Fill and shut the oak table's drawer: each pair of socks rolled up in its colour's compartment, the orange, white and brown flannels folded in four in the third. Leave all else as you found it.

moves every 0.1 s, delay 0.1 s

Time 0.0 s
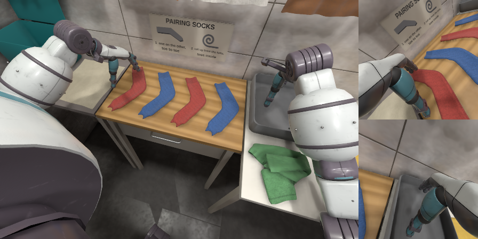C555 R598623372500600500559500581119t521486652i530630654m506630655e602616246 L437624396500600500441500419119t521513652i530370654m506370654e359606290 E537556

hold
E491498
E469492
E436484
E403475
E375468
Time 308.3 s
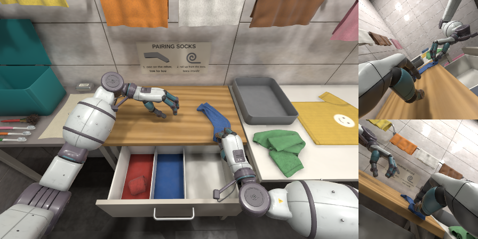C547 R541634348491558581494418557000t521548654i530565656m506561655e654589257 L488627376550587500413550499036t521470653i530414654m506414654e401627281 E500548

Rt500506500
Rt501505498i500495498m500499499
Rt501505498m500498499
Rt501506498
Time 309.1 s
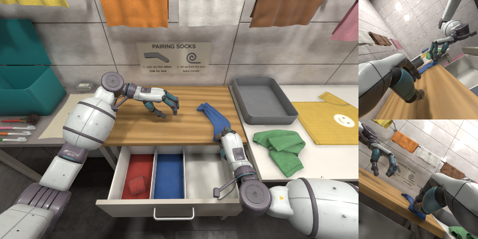C547 R541634349493566575493425566000t520547654i530559654m506560654e654587258 L488627376550587500413550499036t521470653i530414654m506414654e401627281 E500548

R500498503485500498500
R499497503485500498500
R499498503484501499500
R499497503484501499500
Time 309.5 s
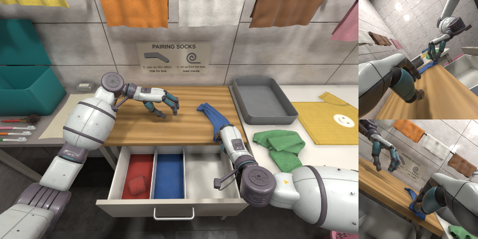C547 R541634349494579561493439579000t520547654i530559654m506560654e655582262 L488627376550587500413550499036t521470653i530414654m506414654e401627281 E500548

R500499504484500498500
R500499504485500498500e499486515
R499500504485501499500
R499501504484501499500
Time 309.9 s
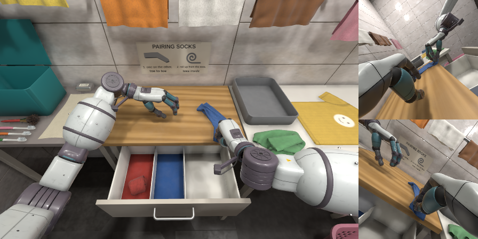C547 R541634350497591542492458590000t520547654i530559654m506560654e654577267 L488627376550587500413550499036t521470653i530414654m506414654e401627281 E500548

R500501504484500499500
R500501504484500499500
R500501504485501499500
R499501505485501498500e494490518
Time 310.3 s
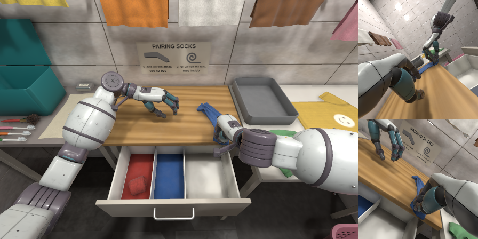C547 R541634351498598521492479598000t520547654i530559654m506560654e653573273 L488627376550587500413550499036t521470653i530414654m506414654e401627281 E500548

R500502504487500498500e494491515
R500501503491500499500e496493510
R500501501495500500500
hold
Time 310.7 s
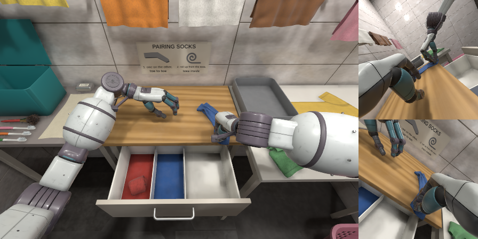C547 R541635352500600507492493599000t520548654i530559654m506560654e651570278 L488627376550587500413550499036t521470653i530414654m506414654e401627281 E500548

hold
R500501499498499500500t502507498
R501501497496497500500t502504498i500504501m500503500
R501500497495497499500t502498499i500511502m500510501
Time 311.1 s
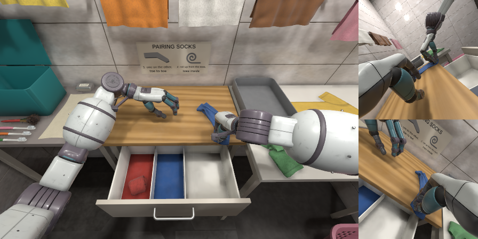C547 R541635351500600504490496599000t519547654i530559654m506560654e651570278 L488627376550587500414550499036t521470653i530414654m506414654e401627281 E500548

R501500497495497499500t502494499i500516501m500514500
R501500497494496499500i500516501m500513501
R501500497494496500500t501495500i500515499m500511501
R501501497494497500500i500511498
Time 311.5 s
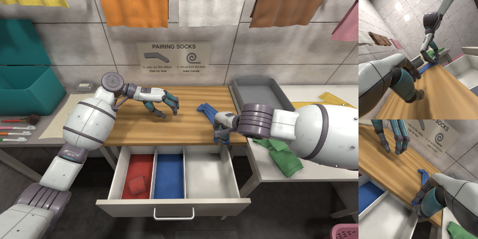C547 R541635349501600495485505599014t521541653i530576654m506576654e651568278 L488627376550587500414550499036t521470653i530414654m506414654e401627281 E500548

R501501497495497499500m501505500
Rm501503500
R500500499499499500500t500505499i500501501m500499500
R500500500t501511497i500496500m500496499
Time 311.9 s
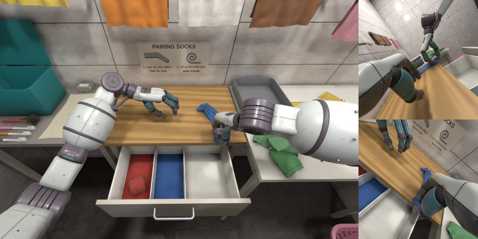C547 R542635348502600492482508598016t521543653i530580653m506578654e651567279 L488627376550587500413550499036t521470653i530414654m506414654e401627281 E500548

Rt501515496i500492499m500494499
hold
R500501500
Ri500498500
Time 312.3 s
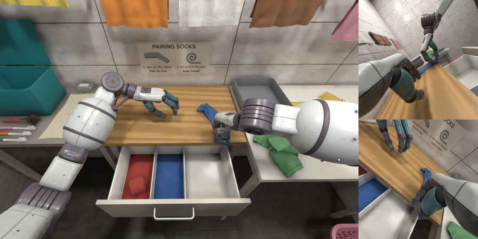C547 R542635348502600492482508598000t522555650i530573652m506573653e651567279 L488627376550587500413550499036t521470653i530414654m506414654e401627281 E500548

Rt500499500i500499500
Rt500497501i500501501
R500500499t500496502
R500500498499501500500t499492502i500502501m500502501
R501500497t499487502i500504501m500505501
R500500497499501500500t499485502i500506501m500507501
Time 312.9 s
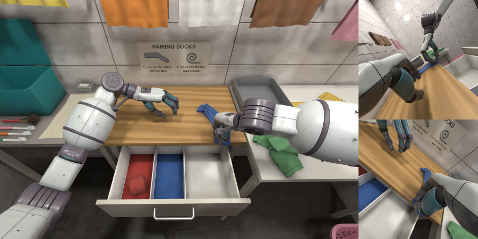C547 R542635348501600491483509598004t522549651i530575653m506574654e651567279 L488627376550587500413550499036t521470653i530414654m506414654e401627281 E500548

R500500496t500491501i500503501m499504501
R500500497499501500500t500493501i500505501m499506501
R501501497499502500500
R500501497t500494500i500507500m500508500
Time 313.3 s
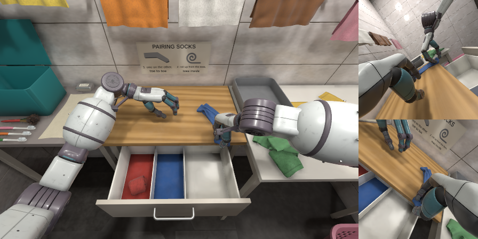C547 R542634346501600490485510598023t521537653i530580655m505580655e652567278 L488627376550587500413550499036t521470653i530414654m506414654e401627281 E500548

R500501497t500495500i500508500m500508500
hold
hold
Ri500503501
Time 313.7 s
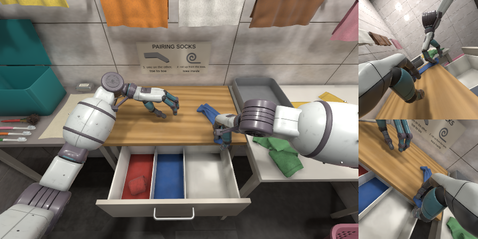C547 R542634345501599490485510598036t521531653i530587655m505588654e652567278 L488627376550587500413550499036t521470653i530414654m506414654e401627281 E500548

Ri500502501
R501501500502501500500t500499500
R501500499505501500500m501501501
R500500498508501501500
R500500497509501501500
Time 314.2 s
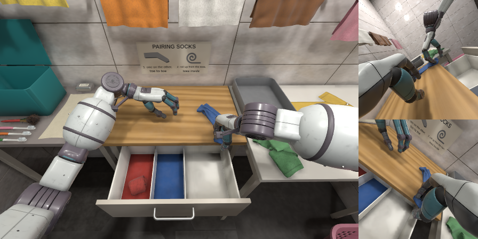C547 R542634345501600496486504599037t521531653i530588655m506589655e653568276 L488627376550586500414550499036t521470653i530414654m506414654e401627281 E500548

R501501497510502501500m500499500e505503490
R500502497512502502500i500499500m500498500
R500504497513502502500t501499500i500498499
R500505497513502501500
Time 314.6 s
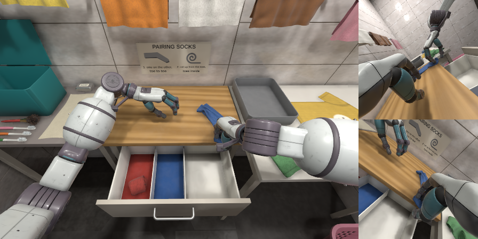C547 R542635344498599513489487599037t521530653i530588655m506587655e654570271 L488628376550586500414550499036t521470653i530414654m506414654e401627281 E500548

R500504498514502501500
R499504498514501501500t500499500
R499505498513501501500
R500505498513502501500e500512492
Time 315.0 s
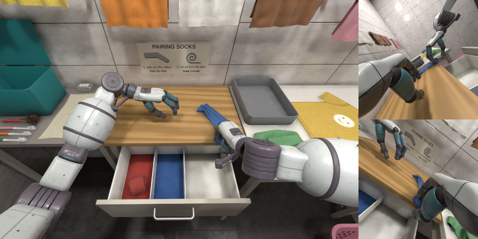C547 R541637344497594534492466594037t521529653i530587654m506587655e655576267 L488627376550586500414550499036t521470653i530414654m506414654e401627281 E500548

R500505499513502501500e499513493
R499505500514502501500e498515493
R499506499514503501500e496517493
R499506499513503501500e495517494
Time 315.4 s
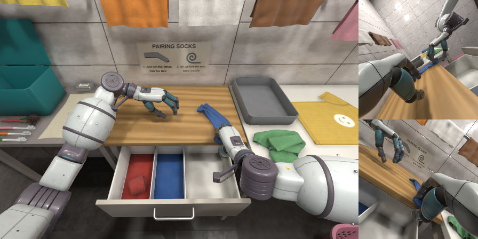C547 R541638345497586551496449586037t521529653i530587654m506587655e654581264 L488627376550587500413550500036t521470653i530414654m506414654e401627281 E500548

R500506500513503500500e495517495
R500506501514502500500e494517496
R499506501514502500500
R499506501513503500500
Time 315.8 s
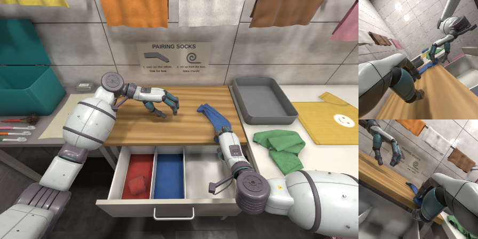C547 R541639345499576565498435576037t521529653i530587654m506587655e652588262 L488627376550587500413550499036t521470653i530414654m506414654e401627281 E500548

R499505500511502500500
R500505500506501500500
R500504501503501500500t500501500
R500503501
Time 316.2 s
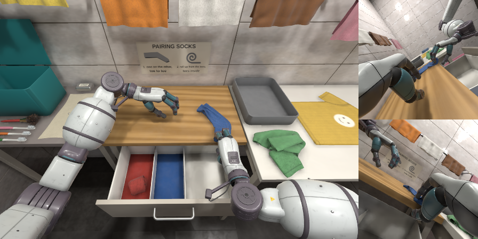C547 R541641346500569573500427569037t521529653i530587654m506587655e650592261 L488627376550587500413550499036t521470653i530414654m506414654e401627281 E500548

R500503501501500500500m499499499
Ri500499500
hold
hold
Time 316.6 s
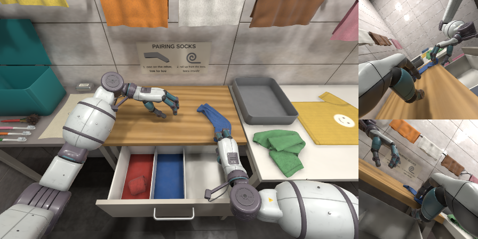C547 R541641346500568573500427568036t522530653i530586654m505587654e650593261 L488627376550587500413550499036t521470653i530414654m506414654e401627281 E500548

hold
R500501500
hold
R500502500
R500501496t500503500i500498500
R500501493t500501500i500499500
R500501491t500502500
R500501491t500499500
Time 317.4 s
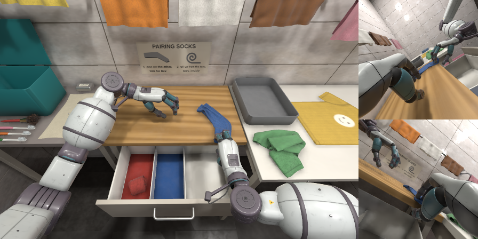C547 R541641343500568573500427568034t522532653i530586655m505587654e650593260 L488627376550586500414550499036t521470653i530414654m506414654e401627281 E500548

R500501493i500499500m501498500
hold
Rm501497500
Ri500498500m500497500
Rt500501500
R500500501502500500500i500499500m500499500
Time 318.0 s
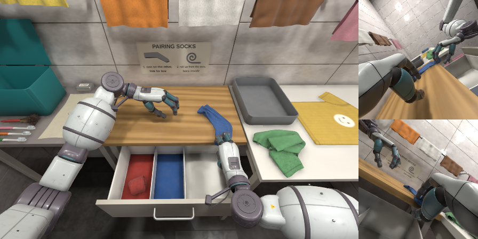C547 R541641342500568574500426568034t522531653i530586655m506586655e650594259 L488627376550587500414550499036t521470653i530414654m506414654e401627281 E500548

R500500501504500500500t500505499i500496499m500498499
R500500502506500500500t500502500i500496500m500496500e498502502
R500499502506500500500i500499500m500499500
R500498502504500500500t500504499i500497499m500498499
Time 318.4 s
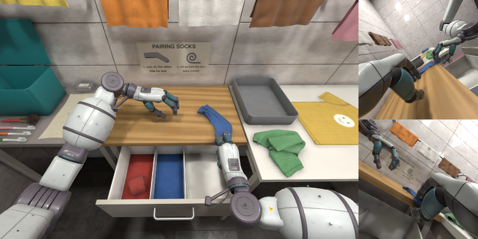C547 R541641343500562578500422562029t522533653i530583655m506584655e649595259 L488627376550587500413550499036t521470653i530414654m506414654e401627281 E500548

R500498502502500500500t500501500i500498500m500498500
R500497503t500503500i500496500m500495500
R500497502501500500500
R500497501t500503500i500496500m500495500
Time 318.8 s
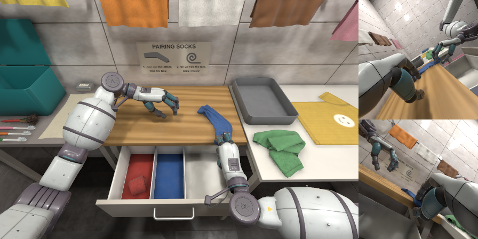C547 R541640343500561580500420561023t522536653i530579654m506580654e649595259 L488627376550587500413550499036t521470653i530414654m506414654e401627281 E500548

R500497501500500500500t499503500i500496500m500495500
R500497501499500500500i500496500
R500497501t500503500
R500498501499500500500t500501500i500501500
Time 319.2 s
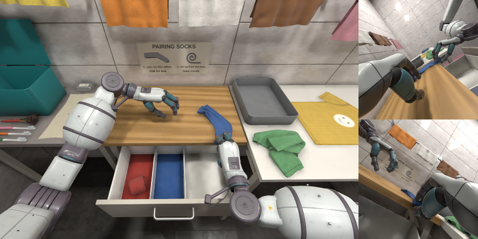C547 R541639344500561579500421561015t521539653i530575654m506575654e650594259 L488627376550587500413550499036t521470653i530414654m506414654e401627281 E500548

Rt501504499i500497499m500498499
Rt501509498i500493498m500496499
Rt501512496i500491497m500495498
Rt501510497
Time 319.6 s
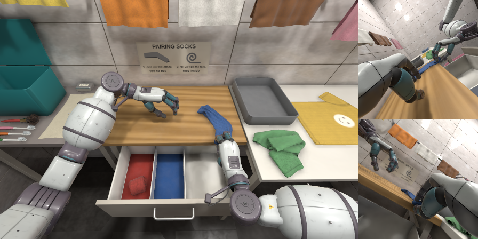C547 R541638344500562579500421562003t522547651i530570653m506572653e650594260 L488627376550587500413550499036t521470653i530414654m506414654e401627281 E500548

Ri500496499m500497499
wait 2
R500499500t500504499
R500498501t500502500i500498500m500499500
R500498501t500501500
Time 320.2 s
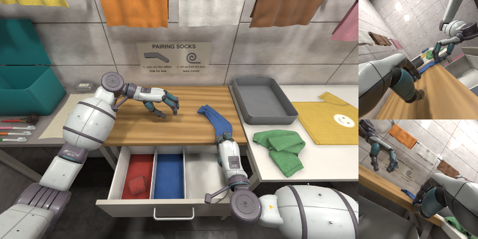C547 R541638344500562579500421562001t522548651i530569653m506570653e650594260 L488627376550587500413550499036t521470653i530414654m506414654e401627281 E500548

R500498501i500499500
Rt500501500m500499500
Rt500500501
hold
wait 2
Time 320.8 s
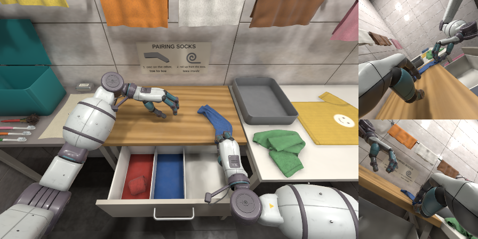C547 R541638344500562579500421562002t522547652i530569653m506569653e650594260 L488627376550587500413550499036t521470653i530414654m506414654e401627281 E500548

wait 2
R500499501497500500500i500499500
R500497502494500500500
R501495503490499500500
R501494502486499500500
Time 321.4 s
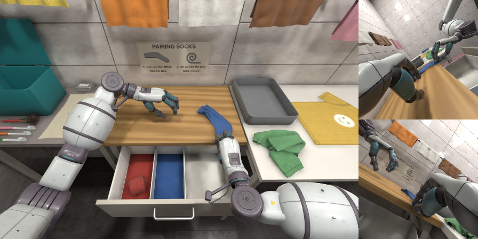C547 R541637345500568573499427568002t522546652i530569654m506569653e651591260 L488627376550587500414550499036t521470653i530414654m506414654e401627281 E500548

R500493503485499500500e506482508
R500494502485499500500e505482509
R500494503485498499500e505482509
R500493503485498500500e504483508
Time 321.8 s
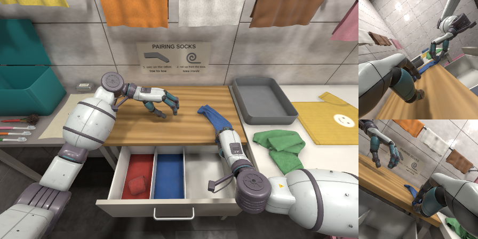C547 R541635345499582557498443582002t522546652i530568653m506569653e653584263 L488627376550587500413550499036t521470653i530414654m506414654e401627281 E500548

R500493504485499500500e503483510
R500494504485499500500
R500494504485499499500
R501494505485499499500
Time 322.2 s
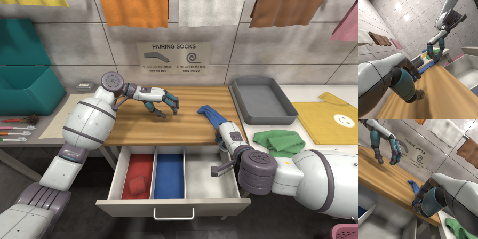C547 R541633346499592539496461592002t522546652i530568653m506569653e654578268 L488627376550587500413550499036t521470653i530414654m506414654e401627281 E500548

R501495505485499499500
R501495506485498499500
R500495506485498499500
R500495506485499499500e496486516
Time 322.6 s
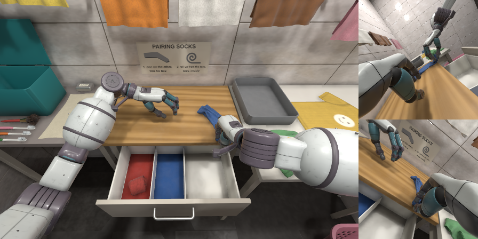C547 R541631348500599515493485599002t522546652i530568653m506569653e653573273 L488627376550587500413550499036t521470653i530414654m506414654e401627281 E500548

R500496506485499499500e496486516
R500496507485499499500
R500496506485499499500
R500496506485498499500
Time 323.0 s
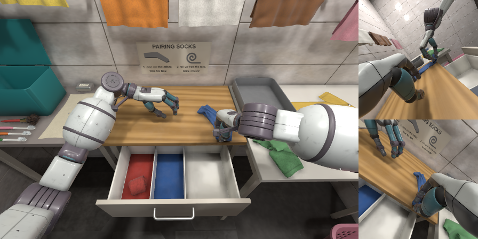C547 R541630349501600496492504600002t522546652i530568653m506569653e651568279 L488627376550587500413550499036t521470653i530414654m506414654e401627281 E500548

R501496507486498499500
R501497507486499499500
R500499507485499498500
R500499508485498498500
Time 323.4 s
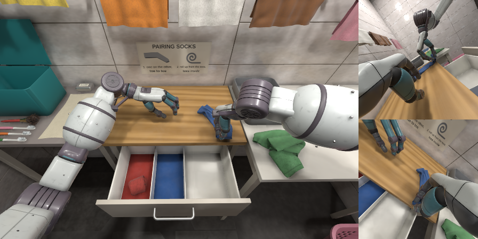C547 R542628351503596473490527596002t522546652i530568653m506569653e647566286 L488627376550587500413550499036t521470653i530414654m506414654e401627281 E500548

R500499508485498498500e487494519
R500499508486498498500
R500499508486498498500
R500500507486498498500
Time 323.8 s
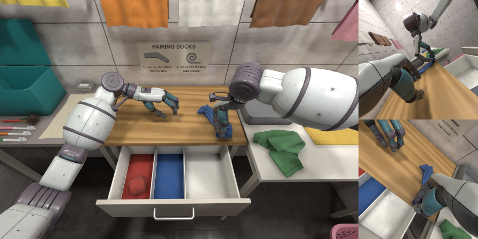C547 R542628353506590456488545589002t522546652i530568653m506569653e641565293 L488627376550587500413550499036t521470653i530414654m506414654e401627281 E500548

R500499507486498498500
R500500507486499498500
R500500505488499498500
R500500504492499499500
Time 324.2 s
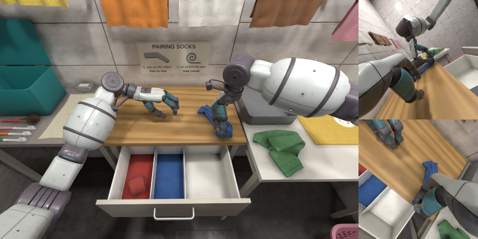C547 R542627355510579439488561578002t522546652i530568653m506569653e634565300 L488627376550587500413550499036t521470653i530414654m506414654e401627281 E500548

R500500502496499499500
R500500501
R500499500500500500500
hold
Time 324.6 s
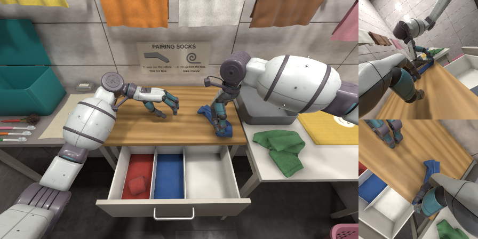C547 R542627355510577437488564576002t522546652i530568653m506569653e633565302 L488627376550587500413550499036t521470653i530414654m506414654e401627281 E500548

R500500500
hold
R500501501
R500502503499499500500
R500503505498498500500
R500503506498498500500
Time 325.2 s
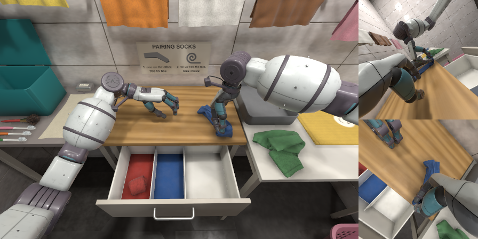C547 R542628356511576436487565575002t522546652i530568653m506569653e632565303 L488627376550587500413550499036t521470653i530414654m506414654e401627281 E500548

R501503507
R501502507500498500500
R500502506501498500500
R500501506502499500500
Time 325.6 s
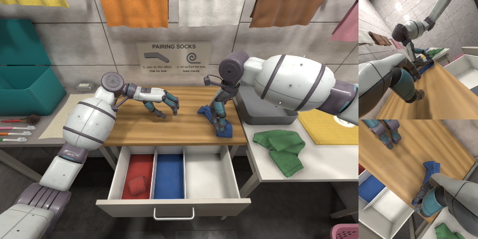C547 R542629359513575436485566574002t522546652i530568653m506569653e630566304 L488627376550587500413550499036t521470653i530414654m506414654e401627281 E500548

R500501506503499500500e501496501
R501501507504499501500
R501501505
R501501503502500500500
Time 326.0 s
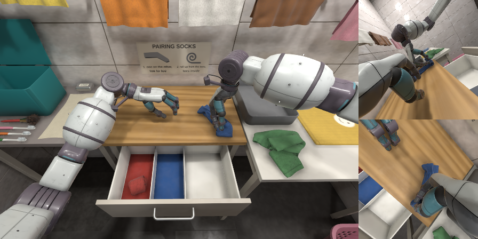C547 R543629362513578439484563576002t522547652i530568653m506569653e631565304 L488627376550587500413550499036t521470653i530414654m506414654e401627281 E500548

R500501502
hold
R499500500
hold
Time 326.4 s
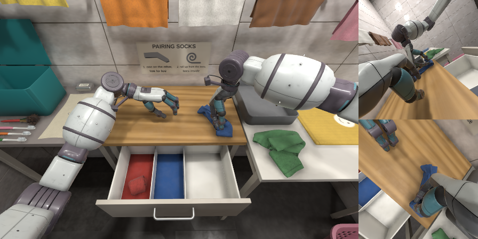C547 R542629362513579440484562577002t522547652i530568653m506569653e631565304 L488627376550587500413550499036t521470653i530414654m506414654e401627281 E500548

hold
hold
R500500501503499501500
R500500502506499502500
R500500502509499502500
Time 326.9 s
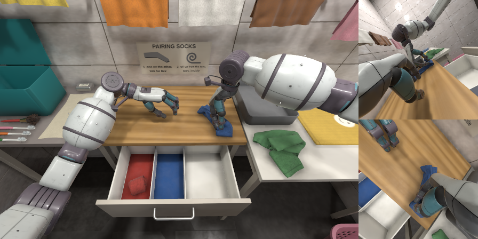C547 R542629363513581443482558579002t522547652i530568653m506569653e632565303 L488627376550586500414550499036t521470653i530414654m506414654e401627281 E500548

R500501503511499502500
R500501503512499503500
R500501502513499503500
R501501501513500503500
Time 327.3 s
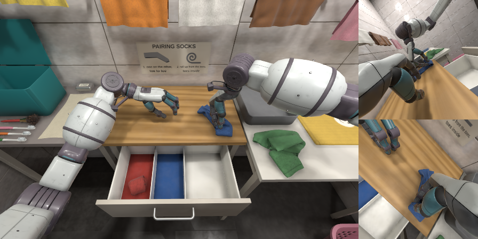C547 R542630365510590458479543588002t522547652i530568653m506569653e637565298 L488627376550586500414550499036t521470653i530414654m506414654e401627281 E500548

R501501500513499504500
R501502501513499504500
R501502500513500503500
R500503499513500503500e513501484
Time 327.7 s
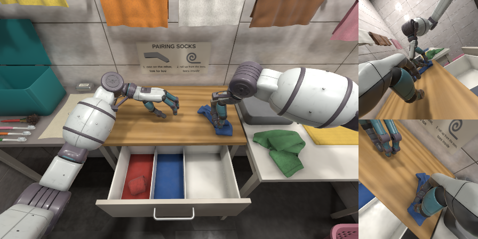C547 R542631366506597475477525594002t522547652i530568653m506569653e642567291 L488627376550586500414550499036t521470653i530414654m506414654e401627281 E500548

R500502499513499503500
R501502498513499503500
R501503497513500504500
R501504497513500504500
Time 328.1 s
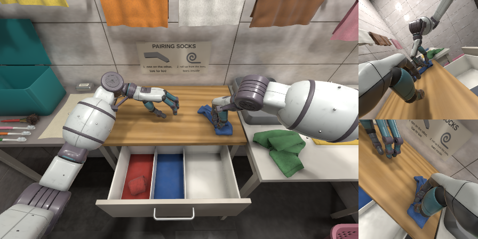C547 R542632366501600497475504597002t522547652i530568653m506569653e648568284 L488627376550586500414550499036t521470653i530414654m506414654e401627281 E500548

R501503497512500503500
R500502498510500503500
R500502499507500502500
R500502499504500501500
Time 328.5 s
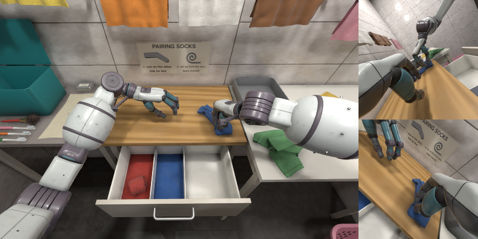C547 R542633366498600509475491597002t522547652i530568653m506569653e651571278 L488627376550586500414550499036t521470653i530414654m506414654e401627281 E500548

hold
R500501500
hold
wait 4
R500500501501500500500m500500501
